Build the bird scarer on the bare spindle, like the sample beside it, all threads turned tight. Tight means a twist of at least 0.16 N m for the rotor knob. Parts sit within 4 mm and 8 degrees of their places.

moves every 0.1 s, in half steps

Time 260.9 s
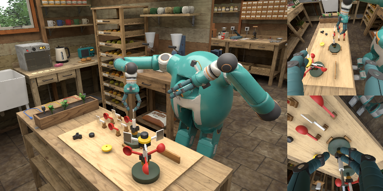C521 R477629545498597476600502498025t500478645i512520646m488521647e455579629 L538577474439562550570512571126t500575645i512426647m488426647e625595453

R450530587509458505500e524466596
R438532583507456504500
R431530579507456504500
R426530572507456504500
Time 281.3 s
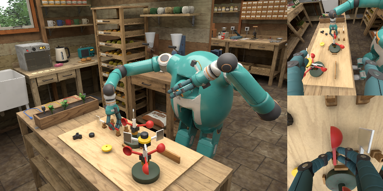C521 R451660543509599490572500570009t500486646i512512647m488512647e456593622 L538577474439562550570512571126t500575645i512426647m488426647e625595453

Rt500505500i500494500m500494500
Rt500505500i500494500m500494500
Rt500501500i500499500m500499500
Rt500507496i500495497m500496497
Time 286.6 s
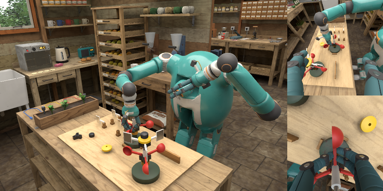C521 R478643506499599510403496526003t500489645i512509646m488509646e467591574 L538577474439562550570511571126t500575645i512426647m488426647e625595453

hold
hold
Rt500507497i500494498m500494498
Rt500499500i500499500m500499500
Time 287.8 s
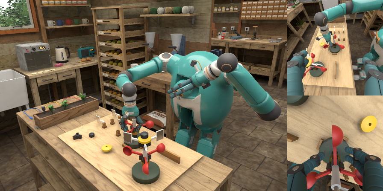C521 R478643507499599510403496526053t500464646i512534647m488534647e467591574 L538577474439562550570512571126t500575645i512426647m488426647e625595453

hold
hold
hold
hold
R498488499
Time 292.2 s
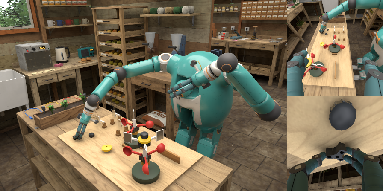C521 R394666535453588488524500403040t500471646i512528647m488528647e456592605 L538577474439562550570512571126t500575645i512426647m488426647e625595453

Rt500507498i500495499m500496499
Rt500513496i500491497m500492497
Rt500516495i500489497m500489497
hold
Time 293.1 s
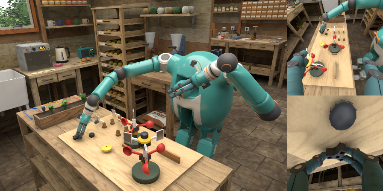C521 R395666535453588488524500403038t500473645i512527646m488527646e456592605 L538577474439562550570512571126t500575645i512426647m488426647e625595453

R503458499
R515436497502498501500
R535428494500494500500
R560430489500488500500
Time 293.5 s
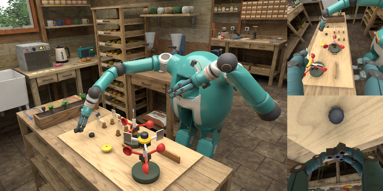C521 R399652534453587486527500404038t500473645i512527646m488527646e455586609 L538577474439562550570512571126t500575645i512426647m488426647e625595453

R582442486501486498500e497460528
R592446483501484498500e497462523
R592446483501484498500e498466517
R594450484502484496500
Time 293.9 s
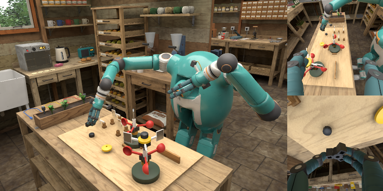C521 R419641531456588482538500408038t500473645i512527646m488527646e454578614 L538577474440562550570511571126t500575645i512426647m488426647e625595453

R591444482499484497500
R591446482501484498500
R594448484501484498500
R592448483500484500500
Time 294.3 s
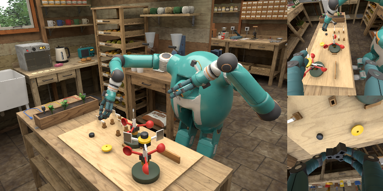C521 R439629527459588477549500413038t500473645i512527646m488527646e454573614 L538577474439562550570512571126t500575645i512426647m488426647e625595453

R592448483500484500500
R591448482499484497500
R592446483499484497500e505470473
R594448484500484500500e506468467
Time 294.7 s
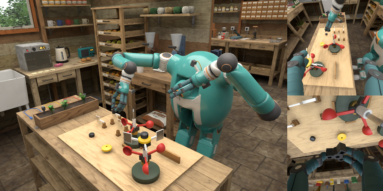C521 R459617523462588471559499419038t500473645i512527646m488527646e455568610 L538577474439562550570512571126t500575645i512426647m488426647e625595453

R594446484500484500500
R590450484500484500500
R583452485500486500500
R565464489500488500500
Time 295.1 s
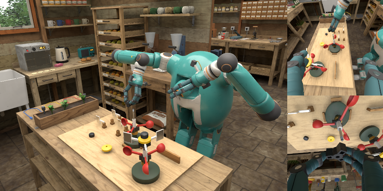C521 R477607520465588467568500426038t500473645i512527646m488527646e456562602 L538577474439562550570511571126t500575645i512426647m488426647e625595453

R544476494500492500500
R522488496
hold
hold
hold
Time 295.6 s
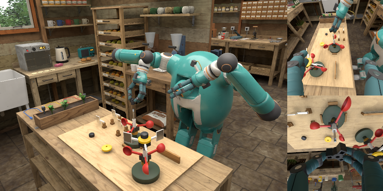C521 R482604519465588466569500428038t500473645i512527646m488527646e457560598 L538577474439562550570512571126t500575645i512426647m488426647e625595453

R496516500
R494532499497500501500
R495542502
R495540502497500501500
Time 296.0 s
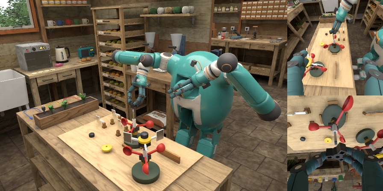C521 R481610519465587465569499428038t500473645i512527646m488527646e457563599 L538577474439562550570512571126t500575645i512426647m488426647e625595453

R497532501
R498524499
R501514498
hold
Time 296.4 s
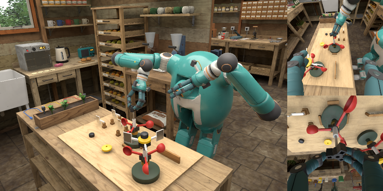C521 R480615519465587465569499428038t500473645i512527646m488527646e456566599 L538577474439562550570512571126t500575645i512426647m488426647e625595453

hold
hold
R500516500
R500534500
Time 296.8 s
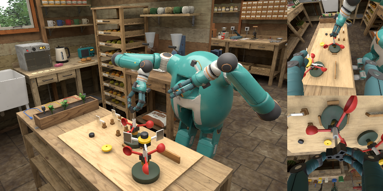C521 R480618519465587465569499428038t500473645i512527646m488527646e456567599 L539577474439562550570512571126t500575645i512426647m488426647e625595453

R500550500
R500554500
R500546500e499520497
R500530500
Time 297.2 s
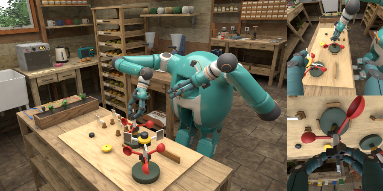C521 R480628519465587465569499428038t500473645i512527646m488527646e456573599 L538577474439562550570511571126t500575645i512426647m488426647e625595453

R500514500
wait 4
Rt500508498i500494499m500494499
Rt500501500i500499500m500500501
Rt500498500i500501500m500502500
Rt500497500i500503500m500503500
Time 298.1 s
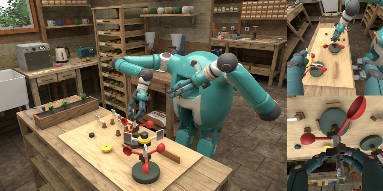C521 R480629519465587464569499428040t500471645i512528647m488529647e456573598 L539577474439562550570512571126t500575645i512426647m488426647e625595453

Rt500496500i500504500m500504500
Rt500494500i500506500m500506500
Rm500504500
Rm500503500
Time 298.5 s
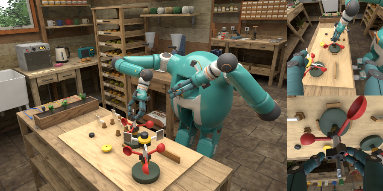C521 R480629519465587465569499428051t500466645i512533647m488534647e456573598 L538577474439562550570512571126t500575645i512426647m488426647e625595453

hold
hold
R504490505
R511472513
R518456525502498501500
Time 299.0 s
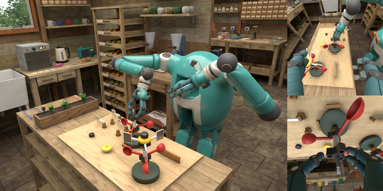C521 R481626520465587465569499428053t500464645i512534647m488534647e456572599 L538577474439562550570512571126t500575645i512426647m488426647e625595453

R522448543506492501500
R518466566512478502500
R505498589519462503500
R494526603524452501500
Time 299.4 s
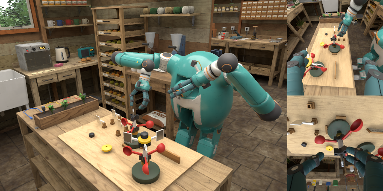C521 R485620534469589467580505440053t500464645i512534647m488535647e455566610 L539577474439562550570512571126t500575645i512426647m488426647e625595453

R485534603524446501500
R479532593522448500500e515502618
R476528576518456500500e516530603
R474524563515462501500e519530584
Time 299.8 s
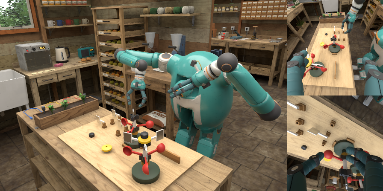C521 R482627554481594472596512474053t500464645i512534647m488535647e457567635 L539577474439562550570512571126t500575645i512426647m488426647e625595453

R466528566515458501500e530500586
R455530573516450499500
R443534583517442498500
R434538583515438497500
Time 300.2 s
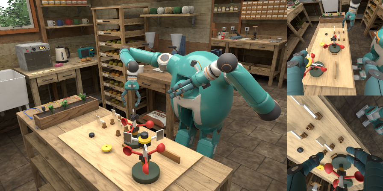C521 R473633570491597479599511511053t500464645i512534647m488535647e465563654 L539577474439562550570512571126t500575645i512426647m488426647e625595453

R425538578513436498500
R416536569511438497500
R413538563509442496500
R416546553507446495500
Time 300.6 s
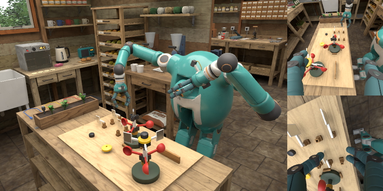C521 R457641585505599486585504553053t500464645i512534647m488535647e471559662 L539577474439562550570512571126t500575645i512426647m488426647e625595453

R433552542506458497500
R461552523504474497500
R486540509
R497520501
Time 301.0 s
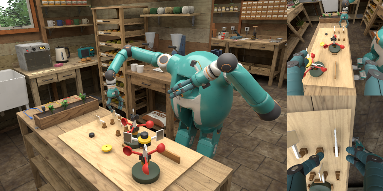C521 R447651591511599490572499569053t500464645i512534647m488535647e469564660 L538577474439562550570512571126t500575645i512426647m488426647e625595453

R500504500501498503500
hold
R500500500500500500500
hold
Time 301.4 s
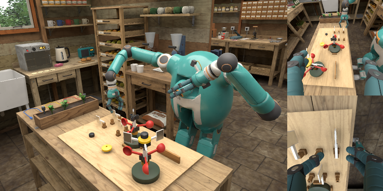C521 R447652591510599490571500570053t500464645i512534647m488535647e468564660 L538577474439562550570512571126t500575645i512426647m488426647e625595453

hold
R504514500t500507500i500493500m500493500
R506528501t500512500i500488500m500488500
R508536502t500512500i500488500m500488500
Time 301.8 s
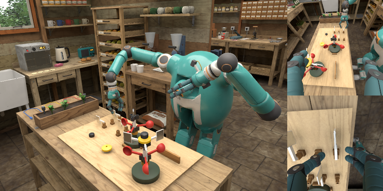C521 R448655591510599490571500570043t500469645i512530647m488530647e468566659 L539577474439562550570512571126t500575645i512426647m488426647e625595453

R506532501t500511500i500488500m500488500
R504518500t500504499i500496499m500497499
Rt500502500i500497500m500497500
Rt500503499i500497499m500497499
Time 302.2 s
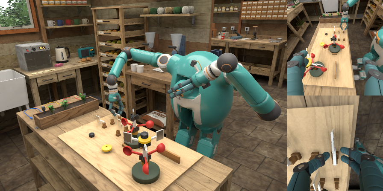C521 R449659591510599490572500570025t500478645i512520646m488521646e467568659 L538577474439562550570512571126t500575645i512426647m488426647e625595453

R500500500t500509497i500493498m500493498
Rt500501500i500499500m500499500
Rt500504499i500496499m500497499
Rt500500502i500498501m500498501
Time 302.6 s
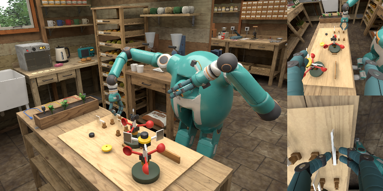C521 R449659591510599490572500570017t500483644i512517646m488517646e467568659 L538577474439562550570512571126t500575645i512426647m488426647e625595453

Ri500497501
Rt500502501i500497501m500498501
Rt500504501i500496501m500496501
Rt500504500i500495500m500496500
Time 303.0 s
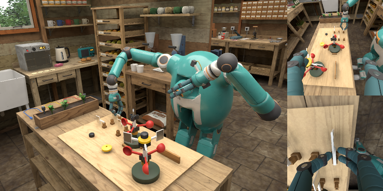C521 R449659591510599490572500570012t500485645i512513647m488514647e467568659 L538577474439562550570512571126t500575645i512426647m488426647e625595453

Rt500504500i500495500m500495500
Rt500505500i500494500m500495500
Rt500501500i500499500m500495500
Rm500495500
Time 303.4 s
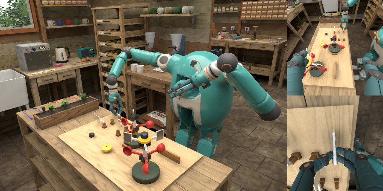C521 R449659591510599490572500570005t500488646i512510648m488510647e467567659 L538577474439562550570512571126t500575645i512426647m488426647e625595453

Rt500505498i500495498m500497499
Rt500512495i500490496m500494497
Rt500517492i500487494m500490494
hold
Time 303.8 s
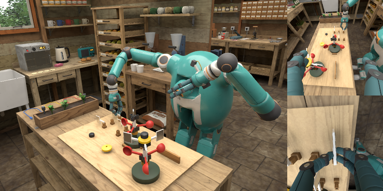C521 R449659591510599490572500570003t500489646i512509647m488509647e467568659 L538577474439562550570512571126t500575645i512426647m488426647e625595453

Ri500487495m500489495
hold
hold
R500486500
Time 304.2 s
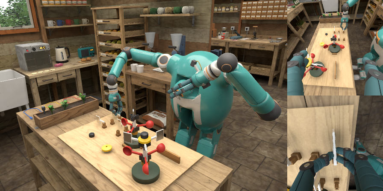C521 R449659591510599490572500570003t500489645i512509647m488509646e467568659 L538577474439562550570512571126t500575645i512426647m488426647e625595453

R500472500
R500458500
R503452495
R510444469
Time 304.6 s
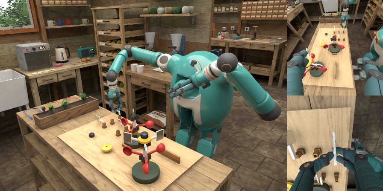C521 R449651591510599490572500570003t500489645i512509647m488509646e469564660 L538577474439562550570512571126t500575645i512426647m488426647e625595453

R517442441502500501500
R522442419e472512458
R523446413502500501500e465522446
R525448409502500501500e464526436
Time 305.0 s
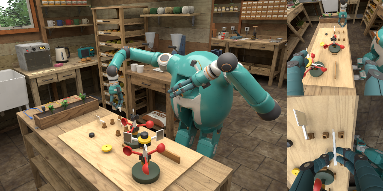C521 R453639576509599491572500570003t500489645i512509647m488509646e464566652 L538577474439562550570512571126t500575645i512426647m488426647e625595453

R529454409e463526424
R525444409501500503500
R526452412504500502500
R526448407
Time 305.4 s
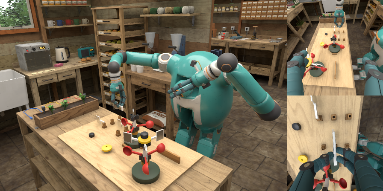C521 R458628556507599493571500570003t500489645i512509647m488509646e457571635 L538577474439562550570512571126t500575645i512426647m488426647e625595453

R525450409502500501500
R527452410
R528460417502500501500
R525484439
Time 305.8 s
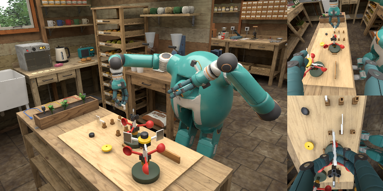C521 R464618537507600494571499570003t500489645i512509647m488509646e454571614 L538577474439562550570512571126t500575645i512426647m488426647e625595453

R519506463
R511510483
hold
hold
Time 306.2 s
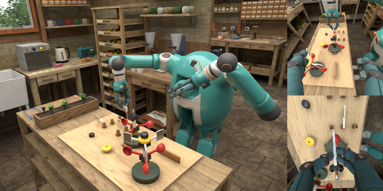C521 R466619532506600494572500570003t500489645i512509647m488509646e454572608 L538577474439562550570512571126t500575645i512426647m488426647e625595453

hold
R513504489503500499500
R524506476506500497500
R529510470509498496500
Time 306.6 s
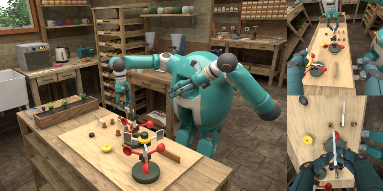C521 R469620529508600497571496570003t500489645i512509647m488509646e455573605 L538577474439562550570512571126t500575645i512426647m488426647e625595453

R528512472508498497500e507500456
R518514482
R507518495501500498500
R500522500
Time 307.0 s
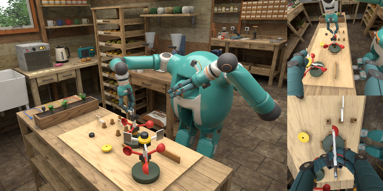C521 R473623526509600500571493570003t500489645i512509647m488509646e456574599 L539577474439562550570512571126t500575645i512426647m488426647e625595453

R500522500
R500516500
hold
hold
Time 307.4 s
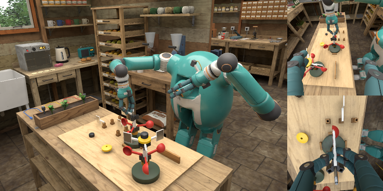C521 R473626526509600500571493570003t500489645i512509647m488509646e456575599 L539577474439562550570512571126t500575645i512426647m488426647e625595453

Rt500511495i500490495m500491496
Rt500504499i500496499m500497499
Rt500499500i500501500m500501500
Rt500498500i500502500m500502500
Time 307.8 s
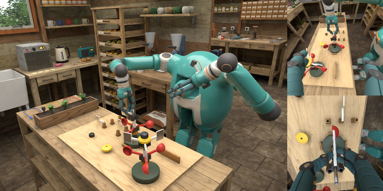C521 R473626526509600500571493570005t500488646i512510648m488510646e456575599 L538577474439562550570512571126t500575645i512426647m488426647e625595453

Rt500497500i500503500m500503500
Rt500496500i500504500m500504500
Rt500491500i500510499m500509500
Rt500493500
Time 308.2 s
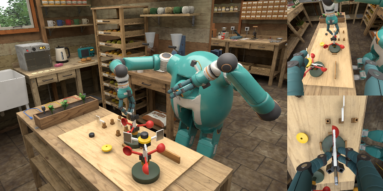C521 R473626526509600500571493570017t500482646i512516647m488516646e456575599 L538577474439562550570512571126t500575645i512426647m488426647e625595453

Ri500506499
Rt500499500
R500496500
R500480500
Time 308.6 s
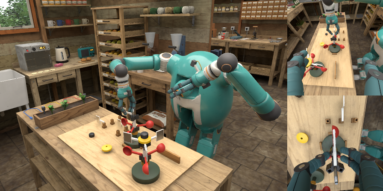C521 R473625526509600500571493570024t500479646i512520647m488520646e456575599 L538577474439562550570512571126t500575645i512426647m488426647e625595453

R496462503
R483446516
R465440532497500501500
R444446550
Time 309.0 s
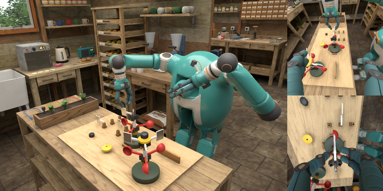C521 R468614531509600499571495570024t500479646i512520647m488520646e455570602 L539577474439562550570512571126t500575645i512426647m488426647e625595453

R429464562496500500500
R418480570496502500500e498484578
R417488572496502500500e502484578
R418498570496500500500
